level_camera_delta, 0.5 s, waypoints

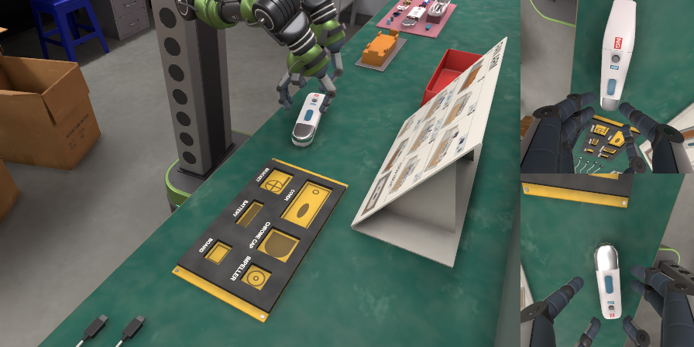R 104 499 815, 3 100 9, -95 0 32, 66, tips 0 -42 145, 12 41 146, -12 41 146. L 128 482 884, -20 95 -24, 95 12 -30, 33, tips 0 26 146, 12 -25 147, -12 -25 147. Base. Camera 603, 0 66 75, 100 0 0

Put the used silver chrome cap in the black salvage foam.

R500527501t500500500i500500500m500500500 L500527501500500500501t500500500i500500500m500500500 B500500500
